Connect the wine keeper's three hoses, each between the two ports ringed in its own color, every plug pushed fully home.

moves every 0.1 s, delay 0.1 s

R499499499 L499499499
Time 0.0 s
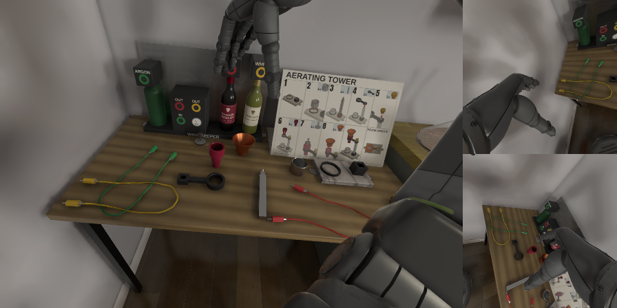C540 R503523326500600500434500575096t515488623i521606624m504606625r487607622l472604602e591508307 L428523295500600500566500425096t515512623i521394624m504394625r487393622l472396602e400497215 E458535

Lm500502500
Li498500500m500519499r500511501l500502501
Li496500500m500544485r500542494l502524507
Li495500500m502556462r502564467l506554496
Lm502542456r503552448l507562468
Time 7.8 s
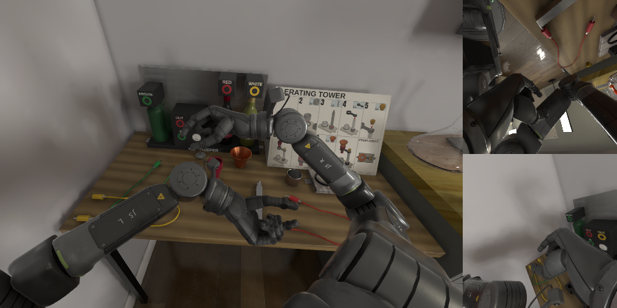C538 R476560342420540456443474578017t515524624i515569625m506544574r490540566l478539559e584594316 L530583309597477491480405523017t515475624i515431625m506456574r490460566l479461560e423578263 E458535

R498500500500500499500e498502499 L499499499
R499500499
hold
R500498498500500500500
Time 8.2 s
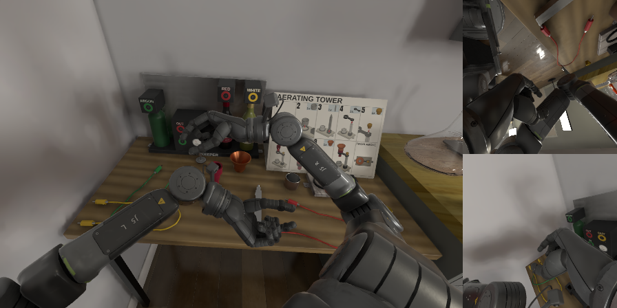C537 R475562343420541455443474578017t515524624i515569625m506544574r490540566l478539559e583596317 L530584310597476491479405523017t515475624i515431625m506456574r490460566l479461560e423581263 E458535

hold
B503501494
B508502482
R498499500 B514503467
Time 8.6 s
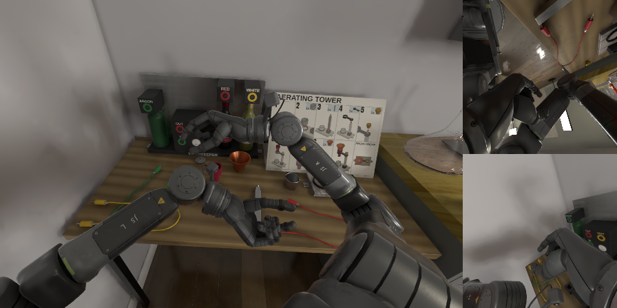C537 R475562343420541455443474578017t515524624i515569625m506544574r490540566l478539559e583596317 L530584310597476491479405523017t515475624i515431625m506456574r490460566l479461560e423581263 E458535

B520504453
B526504441
B530505432
B533505426
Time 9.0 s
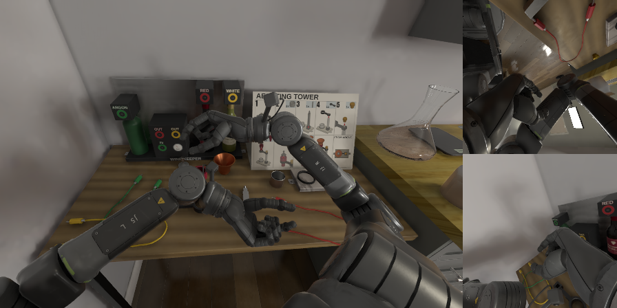C537 R475562343420541455443474578017t515524624i515569625m506544574r490540566l478539559e583596317 L530584310597476491479405523017t515475624i515431625m506456574r490460566l479461560e423581263 E458535

B534506422
B535505420
B533505423
B532505426
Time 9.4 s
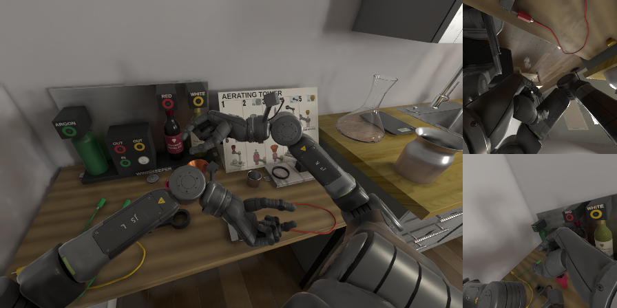C537 R475562343420541455443474578017t515524624i515569625m506544574r490540566l478539559e584596317 L530584310597476491479405523017t515475624i515431625m506456574r490460566l479461560e424581263 E458535

B529505434
B525505444
B518504458
B512502471
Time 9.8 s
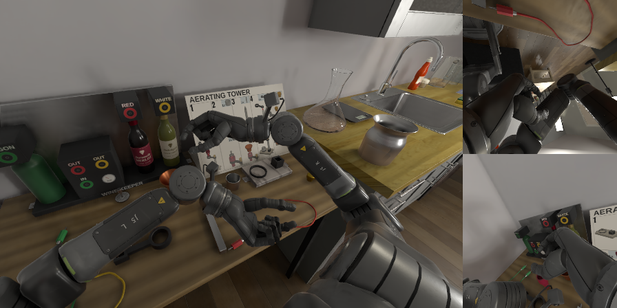C537 R475562343420541455443475578017t515524624i515569625m506544574r490540566l478539559e584596316 L530584310597476491479405523017t515475624i515431625m506456574r490460566l479461560e424581262 E458535

B506501485
hold
hold
hold
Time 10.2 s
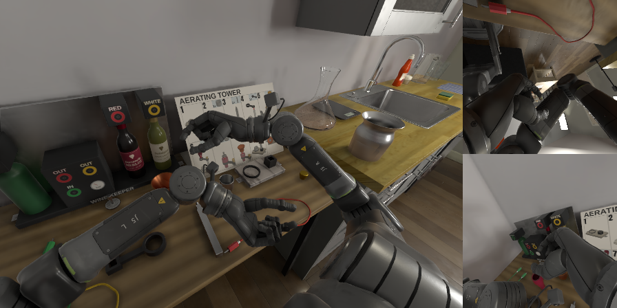C537 R475562343420541455443474578017t515524624i515569625m506544574r490540566l478539559e583596317 L530584310597476491479405523017t515475624i515431625m506456574r490460566l479461560e423581263 E458535

hold
hold
hold
hold
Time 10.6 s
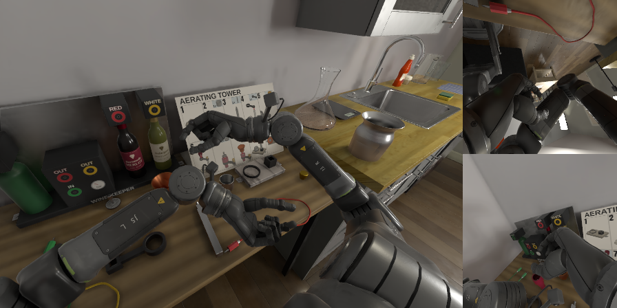C537 R475562343420541455443474578017t515524624i515569625m506544574r490540566l478539559e583596317 L530584310597476491479405523017t515475624i515431625m506456574r490460566l479461560e423581263 E458535

hold
E512503
E539510
E573518
E602526
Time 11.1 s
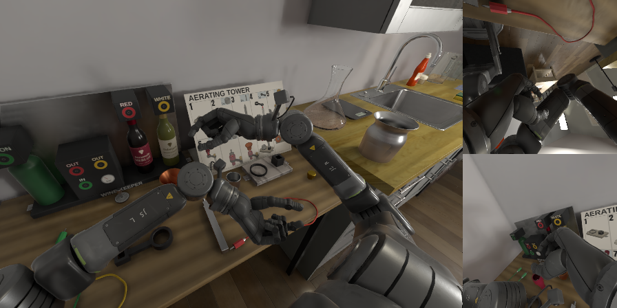C539 R489561345416541465453474584017t515524624i515569625m506544574r490540566l478539559e593595306 L539583305595476480482405525017t515475624i515431625m506456574r490460566l479461560e428580271 E465536

E613529
E605527
E577519
hold
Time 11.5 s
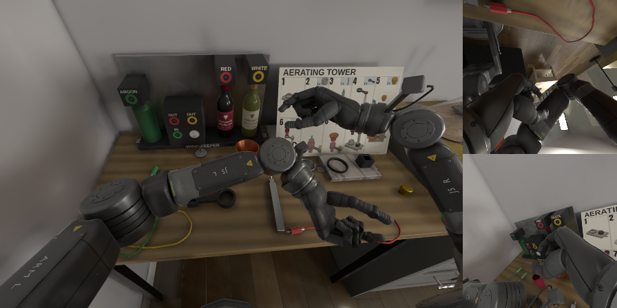C546 R538558339409541504492474596017t515524624i515569625m506544574r490540566l478539559e617592260 L568581282578476442494405530017t515475624i515431625m506456574r490460566l479461560e452578297 E489543

hold
hold
hold
hold
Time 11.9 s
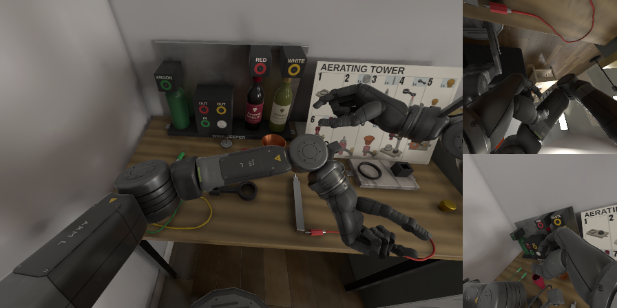C547 R545558336409541510499474597017t515524624i515569625m506544574r490540566l478539559e619592252 L571580277574476437496405531017t515475624i515431625m506456574r490460566l479461560e457577300 E493544

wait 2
L496500499502499500500
L493502498504499501500e493489505
L487505496508498503500e485479510
L482507494512497505500e480473511
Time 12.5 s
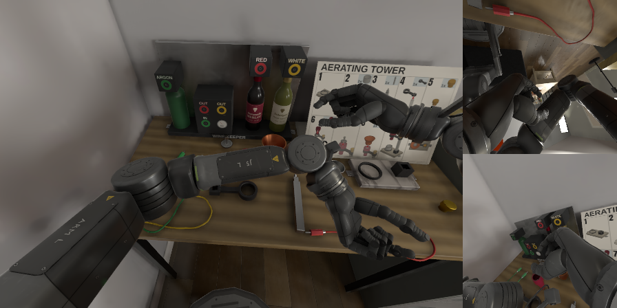C547 R545558336409541510499474597017t515524624i515569625m506544574r490540566l478539559e619592252 L569582276575481437497403526017t515475624i515431625m506456574r490460566l479461560e454574302 E493544

L476510493515495506500e475472511
L473511493517495507500e474469509
L470513493519494507500e474469508
L469512495520494508500e476465506
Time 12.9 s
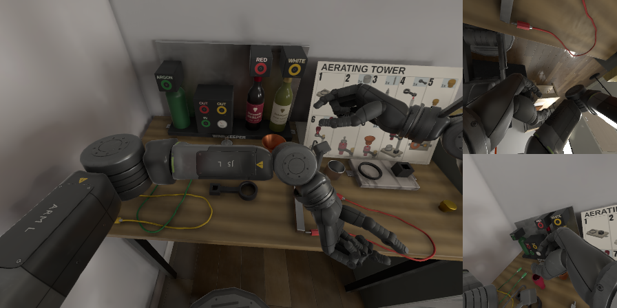C547 R545558336409541510499474597017t515524624i515569625m506544574r490540566l478539559e619592252 L560587274580501440504400504017t515475624i515431625m506456574r490460566l479461560e443562306 E493544

L468512497519494508500e478462504
L467512499519494508500e482457501
L465513501519494509500e484456499
L464512503519494509500e486458497
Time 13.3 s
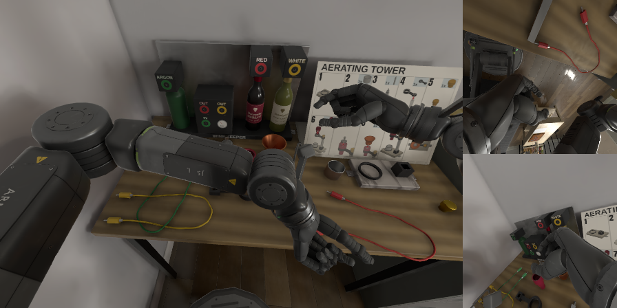C547 R546558336409541510499474597017t515524624i515569625m506544574r490540566l478539559e619592252 L548593274584524450515403480017t515475624i515431625m506456574r490460566l479461560e435547307 E493544

L464512507518494509500e489462495
L464511509518494509500
L464511512518493510500
L463510515518493510500
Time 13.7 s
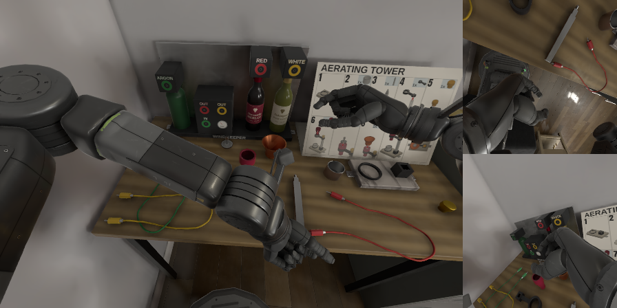C547 R546559336409541510499474597017t515524624i515569625m506544574r490540566l478539559e619592252 L534599278583544465529413459017t515475624i515431625m506456574r490460566l479461560e430534305 E493544

L463509519518493510500
L464508521517493510500
L464508524517492511500
L464507527517492511500e497482494
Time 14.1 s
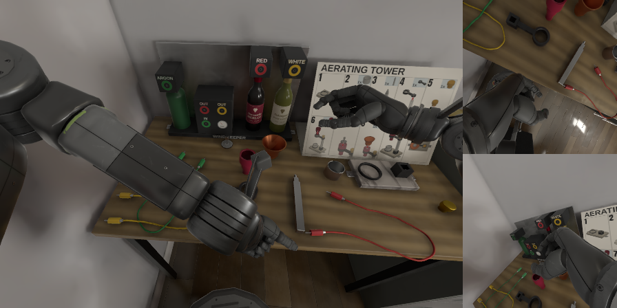C547 R546559336409541510499474597017t515524624i515569625m506544574r490540566l478539559e619592252 L520603287579560485544429444017t515475624i515431625m506456574r490460566l479461560e427527303 E493544

L464505532517491511500e496482494
L464504535516491511500e496485494
L464504538516490512500e497488496
L463503541515490512500e497492496
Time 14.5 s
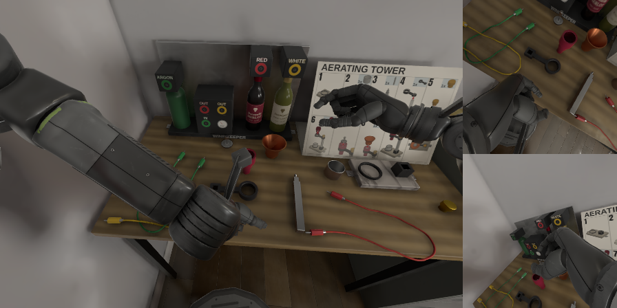C547 R546558336409541510499474597017t515524624i515569625m506544574r490540566l478539559e619592252 L507605301569572508559450437017t515475624i515431625m506456574r490460566l479461560e425521300 E493544

L464502545514490512500e489508500
L464502547513489512500e484519503
L464504548512488512500e482527505
L464504548511488512500e488518503
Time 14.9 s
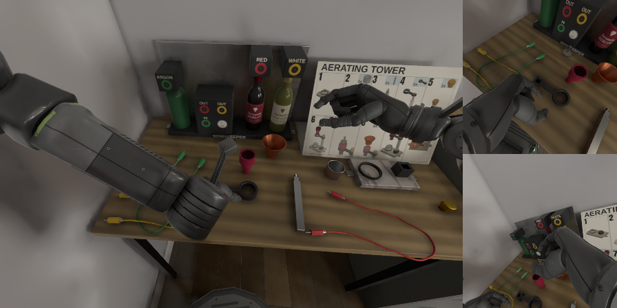C547 R546558336409541510499474597017t515524624i515569625m506544574r490540566l478539559e619592252 L493606320555578530574471440017t515475624i515431625m506456574r490460566l479461560e419526301 E493544

L464506547509489511500e493510501
L465506547508489511500e499504501
L465508547506488510500e501504501
L466511546505488510500
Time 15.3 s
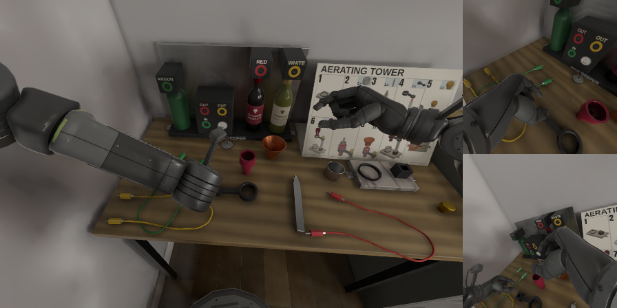C547 R546559336409541510499474597017t515524624i515569625m506544574r490540566l478539559e619593252 L479610339537581546586489449017t515475624i515431625m506456574r490460566l479461560e417530301 E493544

L470514541504489508500e500521505
L475514534503490507500e498524505
L483516522501493504500e500526505
L491511511501495503500e501516503
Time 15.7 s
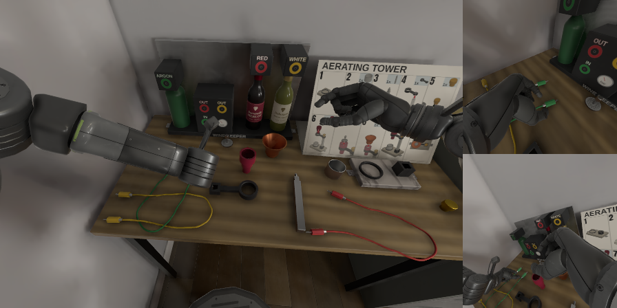C547 R546558336409541510499474597017t515524624i515569625m506544574r490540566l478539559e619592252 L468615353524582552592499461017t515475624i515431625m506456574r490460566l479461560e416536302 E493544

L497508502e501511502
hold
hold
hold
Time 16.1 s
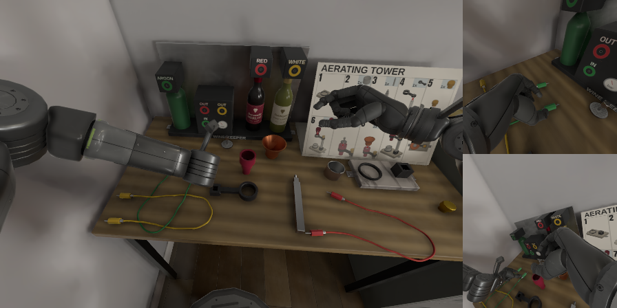C547 R546559336409541510499475597017t515524624i515569625m506544574r490540566l478539559e619593252 L468618354521582553593500463017t515475624i515431625m506456574r490460566l479461560e417540303 E493544

hold
L500501502
L502504505
L504511508e504516503
L505516510e502525503
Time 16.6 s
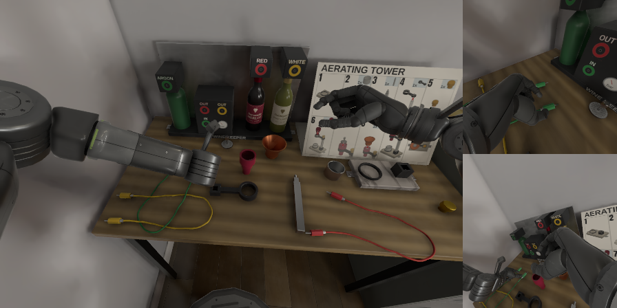C547 R546559336409541510499474597017t515524624i515569625m506544574r490540566l478539559e619593252 L469619356521582553593500463017t515475624i515431625m506456574r490460566l479461560e418542304 E493544

L503519508e503526503
L502516506
L501512502
L500508500
